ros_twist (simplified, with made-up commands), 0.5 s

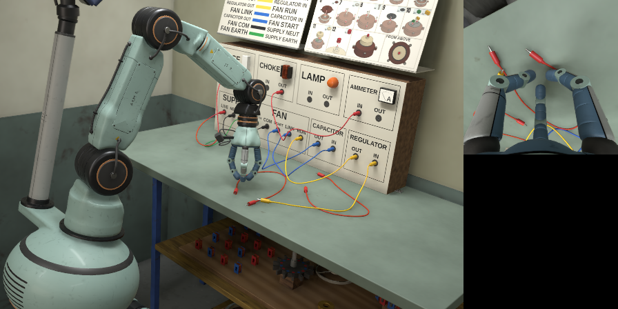R 374 -109 45, -14 -14 -98, 72 66 -20, 20, tips 0 -18 147, 15 9 147, -16 9 146. Base. Camera -693 -1108 630, 67 66 -34, 72 -69 7

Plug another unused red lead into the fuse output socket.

twist: {linear: {x: -0.050, y: -0.005, z: -0.029}, angular: {x: 0.02, y: 0.00, z: -0.14}}
gripper: {position: 0.020}
thumb: {thumb_x: 0.000, thumb_y: 0.000, thumb_z: 0.000}
index: {index_x: 0.000, index_y: 0.000, index_z: 0.000}
middle: {middle_x: 0.000, middle_y: 0.000, middle_z: 0.000}
cmd_vel: {linear: {x: 0.000, y: 0.000}, angular: {z: 0.000}}
